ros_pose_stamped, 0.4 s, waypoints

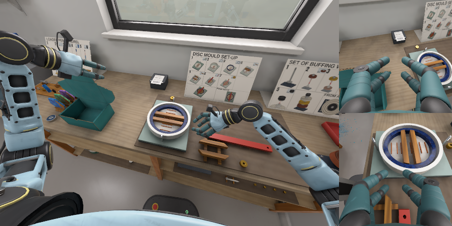R 443 -85 110, 10 68 -73, 99 -14 1, 29, tips 19 -23 131, 19 22 131, -19 22 131, -19 -23 131. L 521 351 320, 72 -27 -64, -35 -94 0, 24, tips 19 20 131, 19 -20 131, -19 -20 131, -19 20 131. Base. Camera 131 10 557, 65 8 -76, 12 -99 0
right_pose: {position: {x: 0.4432, y: -0.0852, z: 0.1098}, orientation: {x: -0.701, y: -0.610, z: -0.281, w: 0.240}}
right_gripper: {position: 0.0287}
right_thumb: {thumb_x: 0.0185, thumb_y: -0.0225, thumb_z: 0.1312}
right_index: {index_x: 0.0186, index_y: 0.0224, index_z: 0.1311}
right_middle: {middle_x: -0.0186, middle_y: 0.0225, middle_z: 0.1310}
right_ring: {ring_x: -0.0186, ring_y: -0.0226, ring_z: 0.1313}
left_pose: {position: {x: 0.5214, y: 0.3507, z: 0.3202}, orientation: {x: 0.891, y: -0.161, z: 0.417, w: 0.074}}
left_gripper: {position: 0.0237}
left_thumb: {thumb_x: 0.0186, thumb_y: 0.0201, thumb_z: 0.1311}
left_index: {index_x: 0.0186, index_y: -0.0198, index_z: 0.1312}
left_middle: {middle_x: -0.0186, middle_y: -0.0205, middle_z: 0.1314}
left_ring: {ring_x: -0.0186, ring_y: 0.0202, ring_z: 0.1314}
base: {forward: 0.0000, left: 0.0000, turn_left: 0.000}

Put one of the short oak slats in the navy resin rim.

right_pose: {position: {x: 0.4106, y: -0.1673, z: 0.0984}, orientation: {x: -0.700, y: -0.613, z: -0.275, w: 0.242}}
right_index: {index_x: 0.0186, index_y: 0.0225, index_z: 0.1311}
right_middle: {middle_x: -0.0186, middle_y: 0.0225, middle_z: 0.1309}
right_ring: {ring_x: -0.0186, ring_y: -0.0222, ring_z: 0.1312}
left_pose: {position: {x: 0.5212, y: 0.3501, z: 0.3204}, orientation: {x: 0.892, y: -0.161, z: 0.417, w: 0.073}}
left_gripper: {position: 0.0235}
left_thumb: {thumb_x: 0.0186, thumb_y: 0.0201, thumb_z: 0.1314}
left_ring: {ring_x: -0.0186, ring_y: 0.0199, ring_z: 0.1315}
base: {forward: -0.0001, left: 0.0000, turn_left: 0.000}
